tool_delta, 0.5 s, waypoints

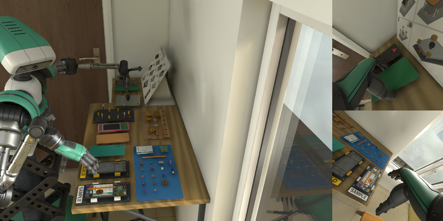R -297 732 872, 0 100 0, 99 0 14, 96, tips 15 -12 123, 21 106 124, 4 106 125, -13 107 122, -28 104 102. L -244 888 1923, 1 100 2, 15 2 -99, 72, tips 15 -4 125, 24 -90 125, 6 -90 125, -10 -40 62, -21 -40 56. Base. Camera 1761, 1 48 88, 100 -3 0

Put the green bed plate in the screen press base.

R500500500 L500499480500500501485t501488500i500507500m500507500r500500496l500499497 B500500500
